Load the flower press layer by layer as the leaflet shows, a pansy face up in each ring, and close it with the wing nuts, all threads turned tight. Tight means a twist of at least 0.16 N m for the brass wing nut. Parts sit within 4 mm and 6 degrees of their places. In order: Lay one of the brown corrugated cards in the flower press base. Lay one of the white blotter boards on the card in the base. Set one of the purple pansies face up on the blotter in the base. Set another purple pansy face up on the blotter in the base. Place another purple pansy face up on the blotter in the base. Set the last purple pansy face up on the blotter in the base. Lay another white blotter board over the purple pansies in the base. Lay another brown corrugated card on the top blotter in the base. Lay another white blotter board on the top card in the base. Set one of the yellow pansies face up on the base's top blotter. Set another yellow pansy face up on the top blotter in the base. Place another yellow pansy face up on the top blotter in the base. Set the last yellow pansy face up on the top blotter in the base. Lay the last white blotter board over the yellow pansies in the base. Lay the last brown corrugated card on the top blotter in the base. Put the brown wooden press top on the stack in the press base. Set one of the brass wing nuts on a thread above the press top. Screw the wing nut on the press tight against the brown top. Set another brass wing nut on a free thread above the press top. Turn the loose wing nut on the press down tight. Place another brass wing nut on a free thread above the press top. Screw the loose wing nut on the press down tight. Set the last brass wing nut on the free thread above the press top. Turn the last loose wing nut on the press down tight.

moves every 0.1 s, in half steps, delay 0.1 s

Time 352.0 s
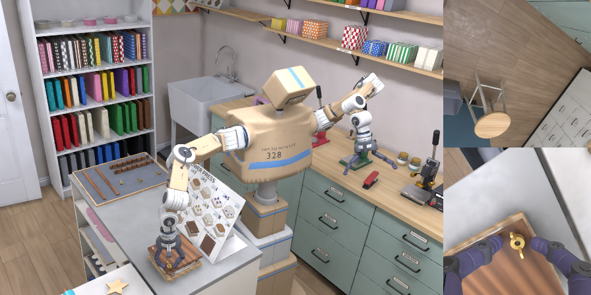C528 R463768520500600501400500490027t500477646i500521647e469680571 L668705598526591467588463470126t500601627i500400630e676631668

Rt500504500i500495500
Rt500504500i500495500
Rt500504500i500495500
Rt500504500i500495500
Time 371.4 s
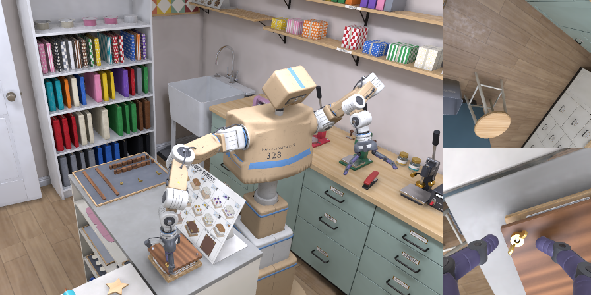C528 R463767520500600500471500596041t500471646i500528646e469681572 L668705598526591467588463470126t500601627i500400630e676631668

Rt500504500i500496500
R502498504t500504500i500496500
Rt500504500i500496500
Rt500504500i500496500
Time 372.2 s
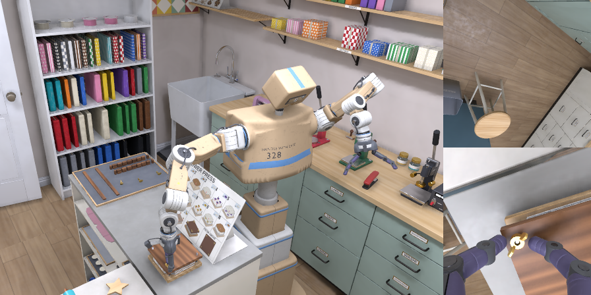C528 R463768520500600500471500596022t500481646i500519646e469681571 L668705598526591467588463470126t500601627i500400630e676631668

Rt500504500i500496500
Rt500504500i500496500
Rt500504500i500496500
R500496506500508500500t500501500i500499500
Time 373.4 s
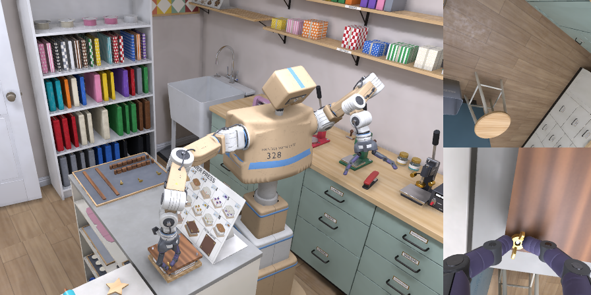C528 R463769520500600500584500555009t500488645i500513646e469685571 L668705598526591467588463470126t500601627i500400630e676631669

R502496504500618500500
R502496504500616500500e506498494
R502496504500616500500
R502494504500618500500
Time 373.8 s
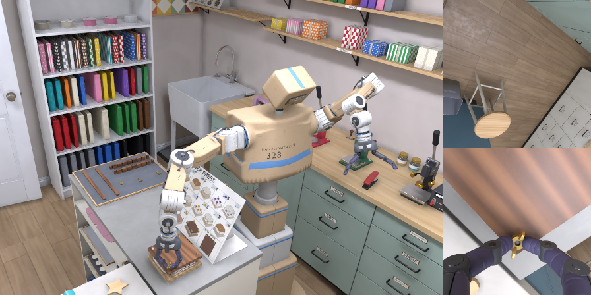C528 R463769520500600501599500484009t500488645i500513645e469685571 L668705598526591467588463470126t500601627i500400630e676631668

R502496504500618500500e504498496
R502496504500616500500
R502494504499616499500
R502496504499616501500e499500499
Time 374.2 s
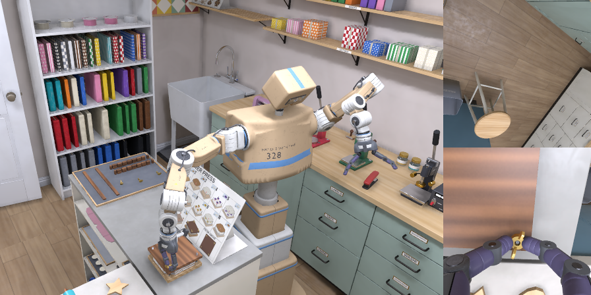C528 R463769520500600501552500414009t500487645i500513645e469685571 L668705598526591467588464470126t500601627i500400630e676631669

R502496504499618501500
R503496503500616500500
R500496503499616499500e506502497
R500496503500616500500 Le500498494
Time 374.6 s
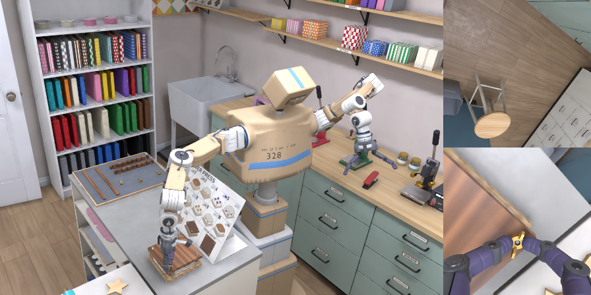C528 R463769521500600500460500408009t500487645i500513645e469686571 L668705598526591467588463470126t500601627i500400630e676630668

R500496503500616500500e506502494
R502498504500610500500
R502498504499568501500
R500498503500526500500t500514494i500481491
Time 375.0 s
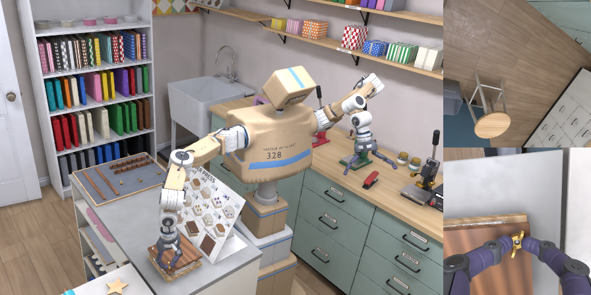C528 R463768520500600500409500458008t500488645i500512645e469686571 L668705598526591467588464470126t500601627i500400630e676631668

Rt500510496i500487495
Rt500505498i500496499
R500498503500500500500t500501500i500495498
Ri500494498
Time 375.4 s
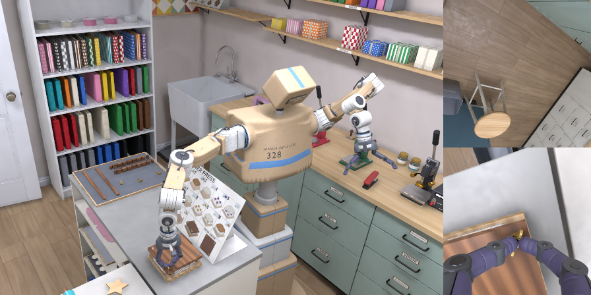C528 R463768520500600500405500470000t500492643i500509644e469686571 L668705598526591467588463470126t500601627i500400630e676631668

Rt500503499i500492497
Ri500491496
R502496504500500500500t500505498i500490496
Ri500489495
Rt500507497i500488494
Ri500487494
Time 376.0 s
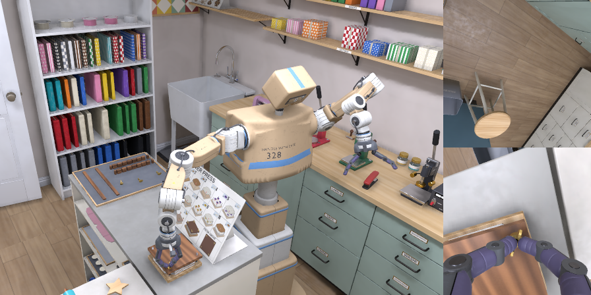C528 R463768520501600500404501470000t500492644i500508644e469686571 L668705598526591467588463470126t500601627i500400630e676631668

Rt500508496i500486493
R503498503t500505497i500490495
R504502504499498501500t500494500i500502499
R504504504499496501500t500483502i500515502
Rt500480503i500519503
Rt500479504i500521504
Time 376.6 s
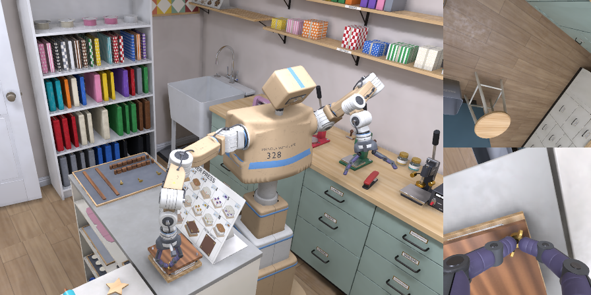C528 R463768520500600500405500469005t500489643i500510643e469686571 L668705598526591467588463470126t500601627i500400630e676631668

Rt500491501i500512501
Rt500498500i500504500
hold
R502494504500486500500i500499500
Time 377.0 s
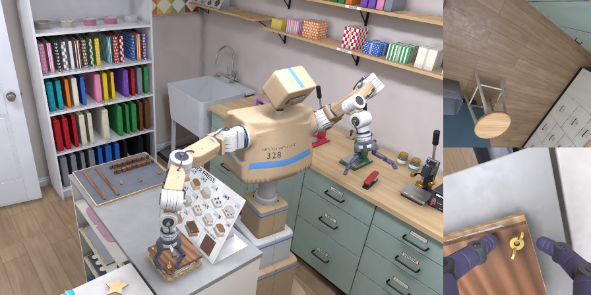C528 R463769520500600500405500469043t500470646i500529647e469686571 L668705598526591467588463470126t500601627i500400630e676631668

R502494504500464500500t500501500i500499500
R502494504500450500500
R502492504500446500500
R502492504500446500500e504488496
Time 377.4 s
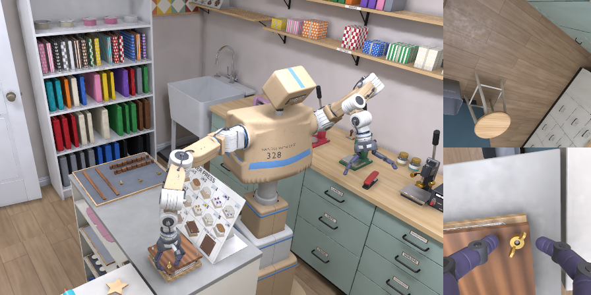C528 R463768520500600500414500449040t500471646i500528647e469686571 L668705598526591467588463470126t500601627i500400630e676631668

R500494503500446500500
R502496504500432500500
R502498504500408500500
R502496504500392500500
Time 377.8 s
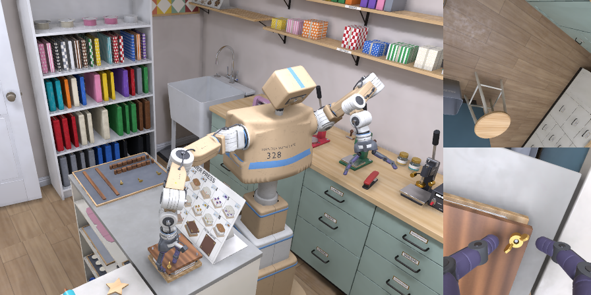C528 R463768520500600500444500417040t500472646i500528647e469684571 L668705598526591467588463470126t500601627i500400630e676631668

R500496503499390499500
R502496504499388499500
R500496506500388500500
R502496504500386500500
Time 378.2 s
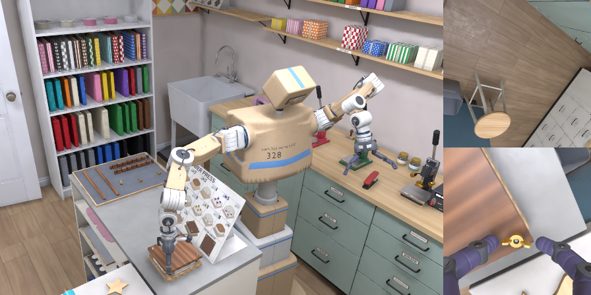C528 R463768520501600500520500402040t500472646i500528647e469684572 L668705598526591467588463470126t500601627i500400630e676631668

R502496504500386500500
R502496504500388500500
R502496504499388501500
R502496504500388500500
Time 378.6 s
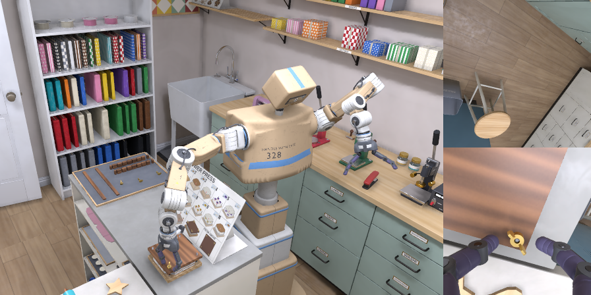C528 R463768520501600501586500449040t500472646i500528647e469682571 L668705598526591467588463470126t500601627i500400630e676631668

R502496504500388500500
R500496503500386500500
R502496504500388500500
R502496504500388500500e501502496
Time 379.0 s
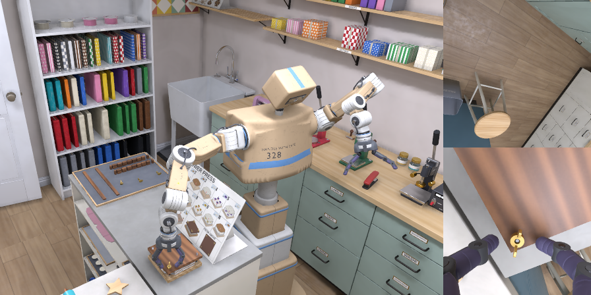C528 R463768520500600501596500527040t500472646i500528647e470681571 L668705598526591467588463470126t500601627i500400630e676631668

R502496504499388501500
R500496503500388500500
R502496504500388500500
R502496504499388499500e501506499
